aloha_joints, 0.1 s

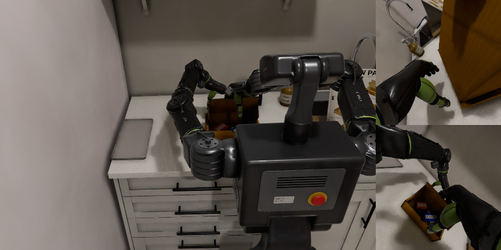R joints 105 10 -86 112 56 -84 84, 440 99 1114, 22 8 -97, 91 33 24, 94, tips 15 -8 124, 21 102 126, 4 102 126, -13 102 122, -27 100 105. L joints 84 18 -66 34 105 -84 -73, 635 134 998, 3 -4 -100, -6 100 -4, 85, tips 15 4 125, 21 -97 125, 4 -97 125, -12 -97 122, -28 -98 106. Torso joints 429. Base. Camera -603 257 1744, 82 2 -56, 0 -100 -4
[1.462, 0.306, -1.148, 0.597, 1.831, -1.461, -1.273, 0.89, 0.015, 0.004, 0.125, 0.021, -0.097, 0.125, 0.004, -0.097, 0.125, -0.012, -0.097, 0.122, -0.028, -0.098, 0.106, 1.837, 0.182, -1.504, 1.951, 0.973, -1.469, 1.471, 0.98, 0.015, -0.008, 0.124, 0.021, 0.102, 0.126, 0.004, 0.102, 0.126, -0.013, 0.102, 0.122, -0.027, 0.100, 0.105, 0.429, 0.000, 0.000, 0.000]

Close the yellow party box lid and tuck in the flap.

[1.458, 0.247, -1.144, 0.555, 1.818, -1.447, -1.261, 0.89, 0.015, 0.004, 0.125, 0.021, -0.097, 0.126, 0.004, -0.096, 0.125, -0.012, -0.097, 0.122, -0.028, -0.097, 0.106, 1.837, 0.181, -1.503, 1.951, 0.975, -1.469, 1.470, 0.98, 0.015, -0.008, 0.125, 0.021, 0.100, 0.125, 0.004, 0.102, 0.126, -0.012, 0.102, 0.122, -0.028, 0.101, 0.104, 0.429, 0.000, 0.000, 0.000]
